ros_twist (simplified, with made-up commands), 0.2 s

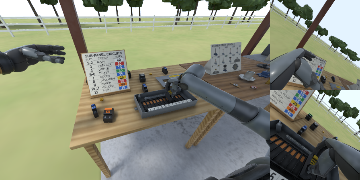R 550 -407 82, 1 0 -100, 100 -3 1, 34, tips 17 20 124, 26 70 125, 6 70 124, -13 42 56. L 587 137 371, 19 -94 -27, -98 -18 -5, 96, tips 17 13 122, 29 -106 124, 6 -107 125, -18 -107 121. Base. Camera 133 -26 496, 76 -24 -61, -30 -95 0

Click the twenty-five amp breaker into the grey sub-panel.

right_twist: {linear: {x: 0.001, y: -0.001, z: -0.058}, angular: {x: 0.00, y: 0.00, z: 0.00}}
right_gripper: {position: 0.019}
right_thumb: {thumb_x: 0.000, thumb_y: 0.000, thumb_z: 0.000}
right_index: {index_x: 0.000, index_y: 0.000, index_z: 0.000}
right_middle: {middle_x: 0.000, middle_y: 0.000, middle_z: 0.000}
right_ring: {ring_x: 0.000, ring_y: 0.000, ring_z: 0.000}
left_twist: {linear: {x: 0.000, y: 0.000, z: 0.000}, angular: {x: 0.00, y: 0.00, z: 0.00}}
left_gripper: {position: 0.096}
left_thumb: {thumb_x: 0.000, thumb_y: 0.000, thumb_z: 0.000}
left_index: {index_x: 0.000, index_y: 0.000, index_z: 0.000}
left_middle: {middle_x: 0.000, middle_y: 0.000, middle_z: 0.000}
left_ring: {ring_x: 0.000, ring_y: 0.000, ring_z: 0.000}
cmd_vel: {linear: {x: 0.000, y: 0.000}, angular: {z: 0.00}}
